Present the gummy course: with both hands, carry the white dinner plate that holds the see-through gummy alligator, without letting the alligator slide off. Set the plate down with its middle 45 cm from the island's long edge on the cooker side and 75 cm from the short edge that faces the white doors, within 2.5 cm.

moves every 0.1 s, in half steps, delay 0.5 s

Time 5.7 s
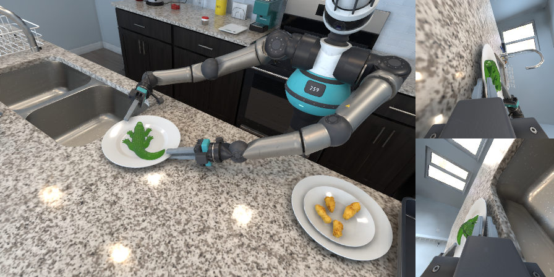C540 R434644435476528407472590535007e514611496 L478642396406528519475405518005e597598382

R503462498 L497462507
R502456496 L498458504
R502458496 L498458504
R503464498 L499464506
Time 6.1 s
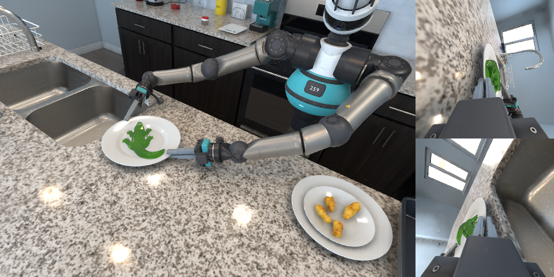C540 R434644435476529407473590534007e514611496 L478642396406528519476405517004e597598382

R503476498e498490511 L499476506
hold
hold
hold
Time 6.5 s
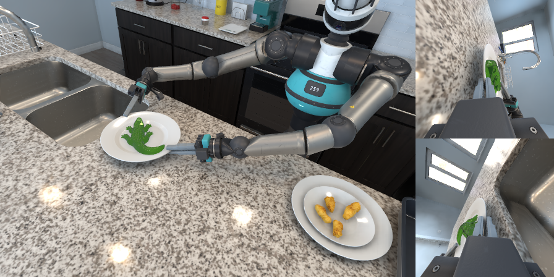C540 R434638435476529407473590535007e515610499 L478636396406528519476405517004e599597380

R511490485 L507490493
R520488469 L514488478
R526486454 L523486464
R532484445 L528484456
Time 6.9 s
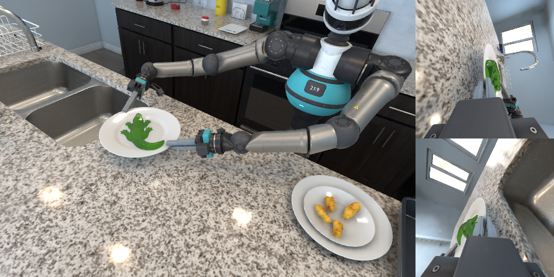C540 R434634435476528407473590534007e514609501 L478632396406527519476404517004e600596378

R539484433500496503500 L535484446497500500500
R543484425500494503500 L541484437
R547486418e498504494 L543484430496498501500
R547488418500492503500 L544486427
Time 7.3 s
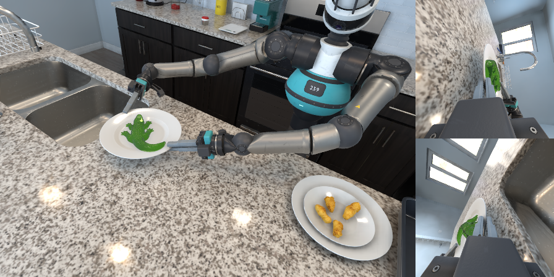C540 R436633432476528407473590534007e516610502 L480632394406527519476404517004e601594376

R546488416500492503500 L545488429497498500500
R546490413501492504500 L546490426497496500500
R546494413501490504500 L547494428496494501500
R546496413500490503500 L548496429496494501500
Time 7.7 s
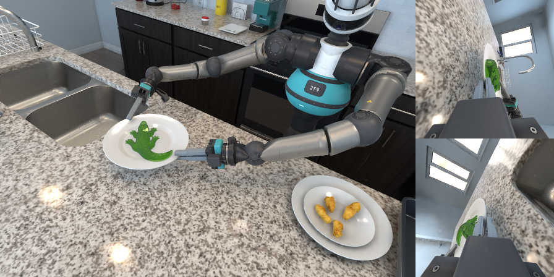C540 R443631419476528407473590534007e518612503 L488630381406527519476404516004e606585369

R545498414500490503500 L546498430497494500500
R542500414500488503500 L546500430497492500500
R542504414500488503500 L546504430497492500500
R542510414500488503500 L545510432497492500500e529510489
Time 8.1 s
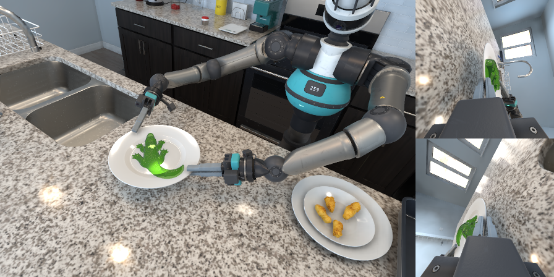C540 R452630401479528406472590534007e517613500 L498629365405527517475404516004e613579364

R539516421500490503500 L542514438494492499500e529518489
R533520430500490503500 L538520446494492499500e524520493
R522528452500490503500 L525530465497494500500
R510536473 L511538485497494500500
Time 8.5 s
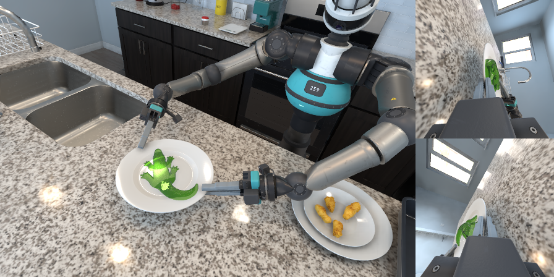C540 R461631383484528405470590532007e515616489 L509629349404527511475404515004e621577360

R505534489 L502534496
R505526497 L499526498
R504520499501498504500 L498520501
R502514499 L497514502
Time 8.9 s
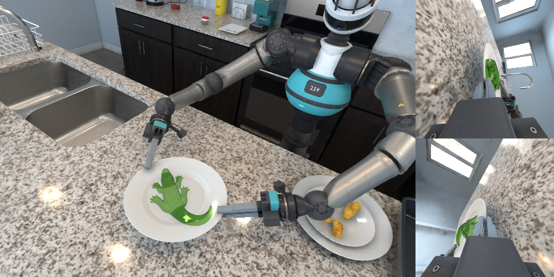C540 R468635366491528404468590529007e516619476 L518633335404527506474404513004e627581358

hold
R503500500
hold
hold
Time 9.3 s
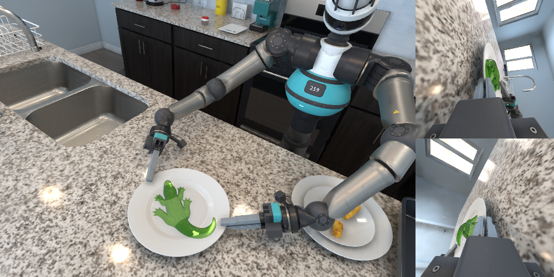C540 R470643363493528404468590529007e519621470 L520641333404527503474404513004e626587359

L500500500500500500500
hold
hold
hold
L500500500500500500500
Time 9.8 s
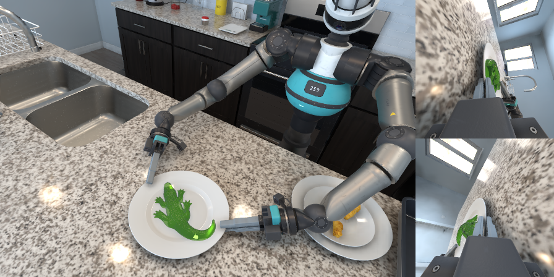C540 R470645363493528404467590528007e520622469 L520644333404527503474404513004e626589360

hold
hold
hold
R503502500501498502510 L500500500499500498512
hold
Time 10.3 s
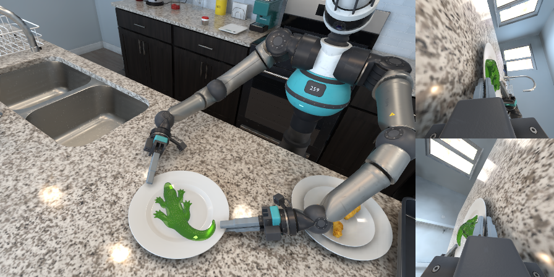C540 R470645363493528404467590528007e520622469 L520644333403526503475404512004e626589360

R500502500
hold
R500500500500500500505 L500500500499500498505
R498498501 L500496500496500498500
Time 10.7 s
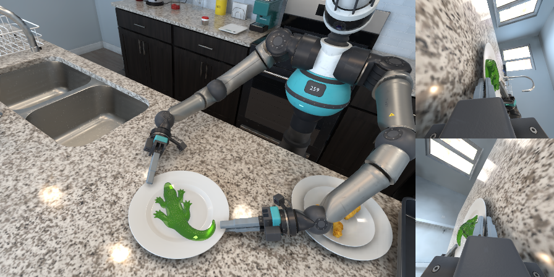C540 R470645363493528404467590528008e520622469 L520644333403525504476404511004e625590360

R497498507 L504498499495500496500
R499494523 L520492498
R503488539500500500504 L539486499499500498505
R505480555 L554478501
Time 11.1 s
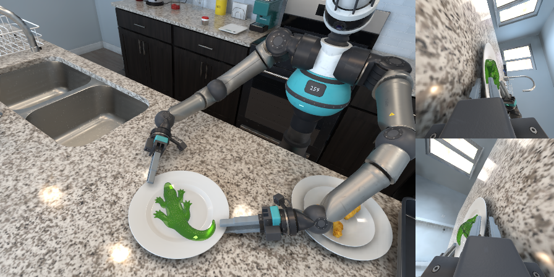C540 R470644362494528404466590528020e520622469 L520643333403525503475404511019e625590360

R507474559500500500515 L560472502500502500514
R508466549 L551468503
R511460536500500500521 L538462505500500500521
R511456529 L529456506
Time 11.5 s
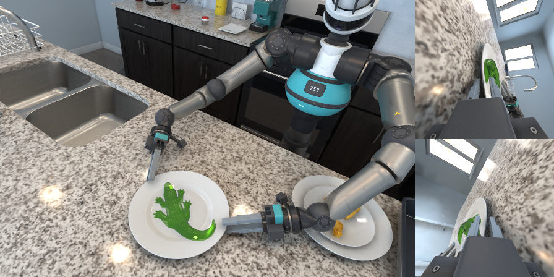C540 R470644366494528404466590528025e519622471 L523642333404527503473405514025e628587359

R512452528498500501521 L529452509500500500521
R512446528 L530448511
R512446528500498500516 L529446509500502500516
R511448526 L526448509
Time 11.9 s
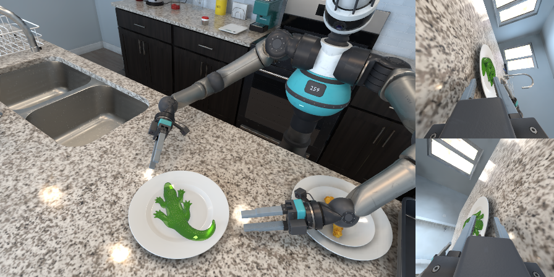C540 R471637377493528404466590529044e518621485 L534636333404527503473405514044e641581355

R511460519 L520458508
R507476510e494478519 L511478505
hold
hold
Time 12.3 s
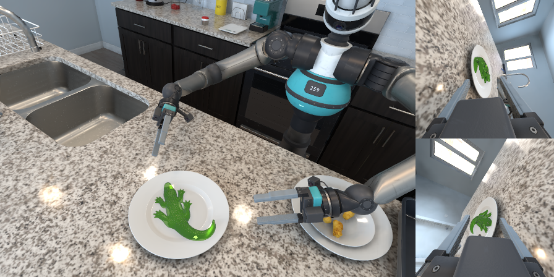C540 R474626383493528404466590528074e517616495 L541625335404528502473405514073e651573355

L500500500
hold
hold
hold
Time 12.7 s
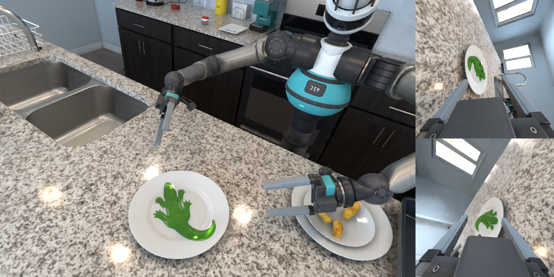C540 R476619387493528404466590528080e515610501 L544618336404528503473405514080e657567355

hold
hold
hold
hold
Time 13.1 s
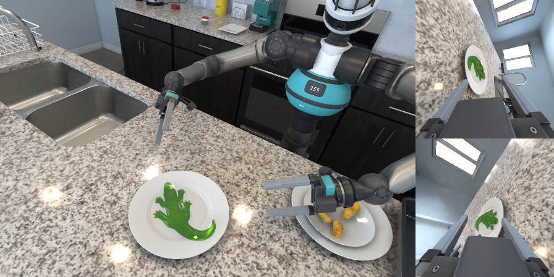C540 R476619386494528404466590528080e515609501 L544618337404528503473405514080e657567355

hold
hold
hold
hold
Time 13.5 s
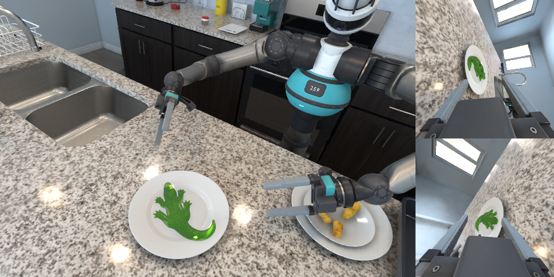C540 R476619386494528404466590528080e515609501 L544618336404528503473405514080e657567355

done
